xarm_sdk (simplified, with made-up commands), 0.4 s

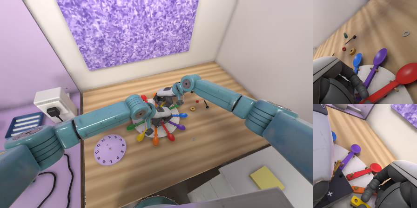R 570 -108 16, -8 12 -99, 67 74 3, 1, tips 18 34 107, 20 56 108, 6 44 65. L 462 -93 16, 1 -2 -100, -41 91 -3, 1, tips 18 -34 107, 20 -55 108, 7 -44 66. Base. Head -9 51. Camera 136 -12 579, 62 -10 -78, -15 -99 0
right.set_servo_cartesian([569.6, -107.8, 16.2, 178.1, -7.8, 138.2])
right.set_gripper_position(8)
right.move_thumb(18.0, 34.0, 106.7)
right.move_index(19.7, 55.5, 108.2)
right.move_middle(6.3, 44.3, 64.7)
left.set_servo_cartesian([461.6, -93.0, 16.2, -178.5, 0.0, -155.7])
left.set_gripper_position(8)
left.move_thumb(18.0, -33.7, 106.7)
left.move_index(19.6, -55.1, 108.0)
left.move_middle(6.5, -44.0, 65.6)
base.move(0.0, 0.0, 0.0)
head.move(-8.9, 51.0)

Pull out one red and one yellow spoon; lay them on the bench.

right.set_servo_cartesian([569.5, -107.9, 29.3, 178.1, -7.9, 138.2])
right.set_gripper_position(0)
right.move_thumb(18.6, 43.1, 102.5)
right.move_index(20.6, 47.0, 103.1)
right.move_middle(6.3, 45.0, 63.5)
left.set_servo_cartesian([461.8, -92.7, 29.6, -178.6, 0.0, -155.7])
left.set_gripper_position(0)
left.move_thumb(18.1, -41.7, 102.5)
left.move_index(20.9, -44.3, 102.2)
left.move_middle(6.5, -45.0, 63.6)
base.move(-0.1, 0.0, 0.0)
